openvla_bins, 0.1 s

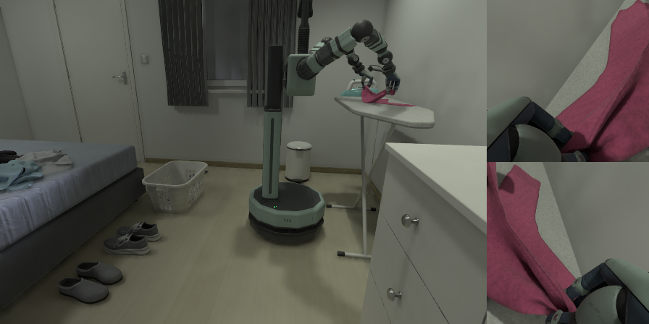R 812 -388 1503, 0 95 32, 90 -14 41, 1, tips 12 28 106, 17 43 106, 2 40 106, -11 38 102. L 800 -479 1760, 1 95 31, -96 -7 25, 0, tips 12 -26 105, 16 -39 104, 4 -38 106, -11 -39 103. Base. Camera 1066, 0 -95 -32

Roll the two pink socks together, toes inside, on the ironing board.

130 117 132 128 131 128 0 128 128 128 128 128 128 128 128 128 128 128 128 134 117 132 128 131 129 0 128 128 128 128 128 128 128 128 128 128 128 128 128 128 128
